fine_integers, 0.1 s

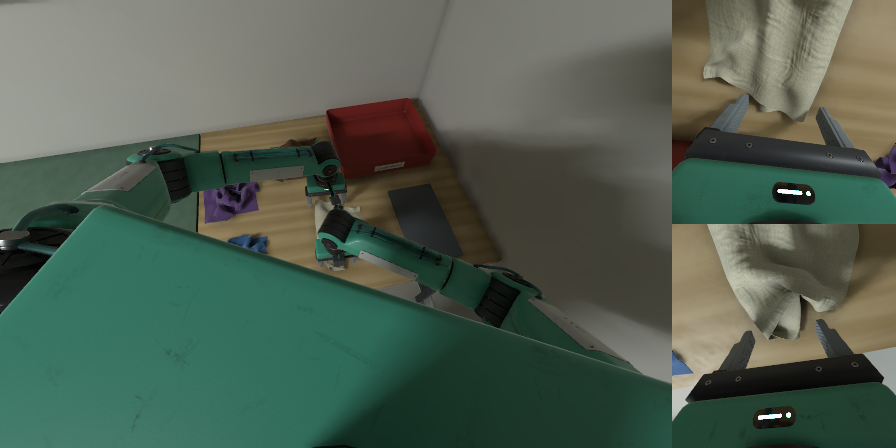R 374 102 32, 0 -1 -100, 43 -90 1, 87. L 559 199 34, -1 1 -100, -44 90 1, 96. Base. Head 18 62. Camera 117 22 780, 44 14 -88, 31 -95 0
37401,10163,3247,30551,6984,-70,8689,55879,19867,3436,7030,-30579,-118,9630,0,0,0,3147,10825

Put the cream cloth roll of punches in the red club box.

37309,10458,2127,30565,6991,-54,8689,55740,19990,2316,7025,-30592,-121,9630,0,-1,0,3126,10825
